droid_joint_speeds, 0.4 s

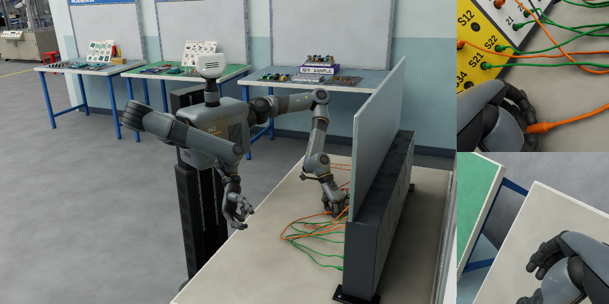R joints 123 78 -125 128 -125 66 61, 546 -240 203, 97 5 -23, -17 -55 -82, 36, tips 17 21 124, 26 73 125, 6 73 124, -13 40 67. L joints 60 86 -99 126 18 -38 85, 504 237 -2, 0 1 -100, -99 17 0, 0, tips 17 -33 106, 25 -56 107, 6 -43 72, -13 -41 64. Torso joints 658. Base. Camera 1465 -947 921, -75 54 -39, 60 80 -6

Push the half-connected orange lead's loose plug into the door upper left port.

[-0.08, -0.35, 0.20, 0.09, 0.00, 0.03, 0.32, 0.63, 0.000, 0.000, 0.000, 0.000, 0.000, 0.000, 0.000, 0.000, 0.000, 0.000, 0.000, 0.000, 0.30, 0.10, 0.01, 0.17, 0.47, 0.03, -0.46, 1.00, 0.001, -0.007, -0.001, 0.002, 0.005, 0.001, 0.000, 0.000, -0.011, 0.000, 0.000, -0.008, 0.001, 0.000, 0.000, 0.000]
